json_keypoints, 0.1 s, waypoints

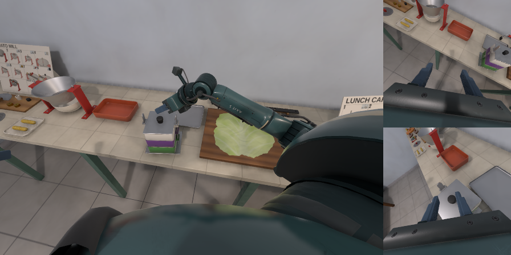R 560 -167 227, 61 48 -63, 50 -85 -17, 40. L 493 276 310, 66 -26 -71, -38 -93 -1, 68. Base. Head -29 47. Camera 99 -39 613, 60 -33 -73, -48 -87 0
{"right": {"points": [487.0, -225.2, 302.8, 544.6, -141.9, 231.9, 574.7, -192.5, 222.1]}, "left": {"points": [414.1, 307.8, 395.0, 476.5, 235.5, 310.0, 509.7, 317.0, 310.6]}, "base": [0.0, 0.0, 0.000], "head": [-0.506, 0.819]}

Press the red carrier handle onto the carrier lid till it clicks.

{"right": {"points": [486.8, -224.5, 309.7, 544.7, -141.8, 238.3, 574.7, -192.5, 228.8]}, "left": {"points": [414.2, 307.0, 394.8, 476.6, 234.7, 309.9, 509.8, 316.2, 310.5]}, "base": [-0.6, -0.1, -0.001], "head": [-0.495, 0.818]}
